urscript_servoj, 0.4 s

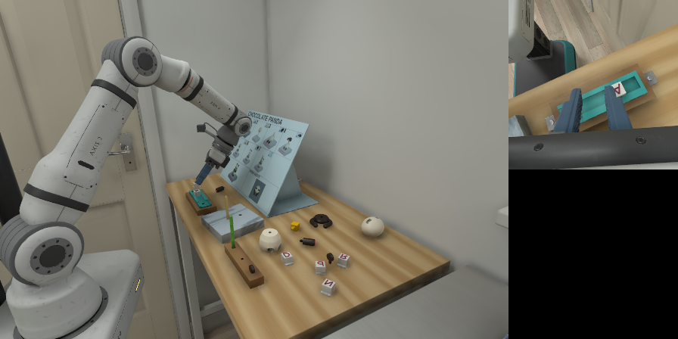R joints -44 33 92 25 85 38, 330 397 92, -62 -2 -78, 3 100 -5, 26. Torso joints 427. Camera 408 -517 430, 11 94 -33, 99 -13 -5
servoj([-0.7765, 0.5773, 1.6140, 0.4352, 1.4860, 0.6641])
rq_move(195)
set_torso([0.427])

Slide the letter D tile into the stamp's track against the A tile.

servoj([-0.6033, 0.3812, 1.8124, 0.5017, 1.3264, 0.9577])
